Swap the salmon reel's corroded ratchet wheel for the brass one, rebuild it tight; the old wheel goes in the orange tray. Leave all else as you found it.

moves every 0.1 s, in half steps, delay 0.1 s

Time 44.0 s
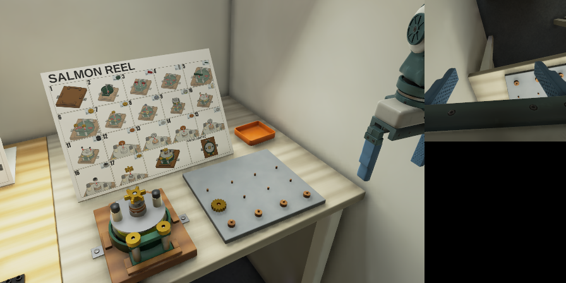C533 R577579352500600501406500467110e573466282

hold
B505500503
B516500510
B532501521
B547501531
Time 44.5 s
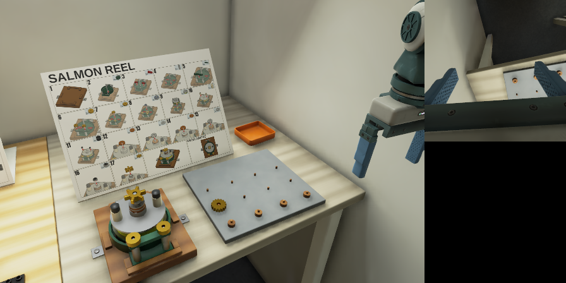C533 R574579355500600501406500465110e572466284

R497502503 B557502537
B560502538
B557502538
B550502532
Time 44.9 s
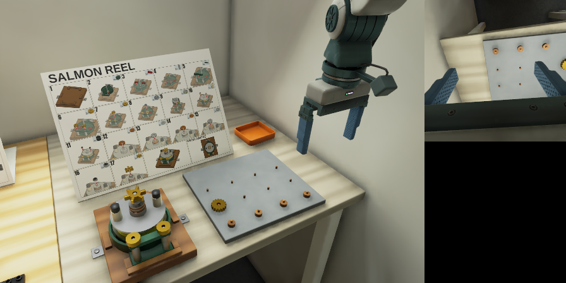C533 R552580375500600501410500456110e559466303

B537501524
B521501513
R503498497
hold
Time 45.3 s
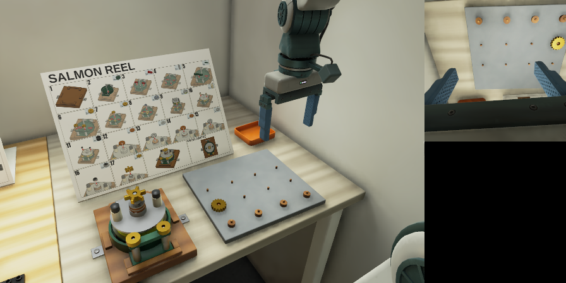C533 R538580386500600500413500450110e548466317

hold
hold
hold
hold
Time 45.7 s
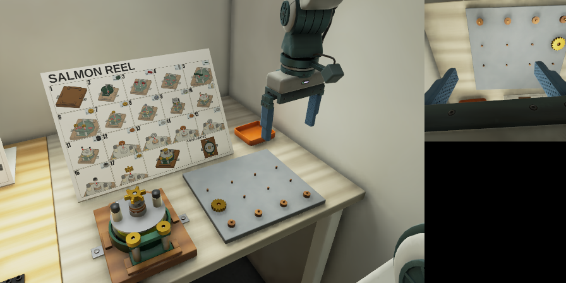C533 R539579385500600501413500451110e548466317

R498498499500512500460 B500500500
R490494495500528500460
R466492485499552498460
R440490474499574498477
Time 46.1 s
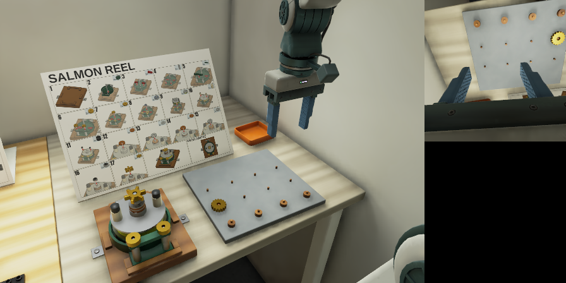C533 R538579385500600501407500462057e548466316

R416492465500586500500
R404494458500588500500
R401496457500586500500
R399498458500582500500
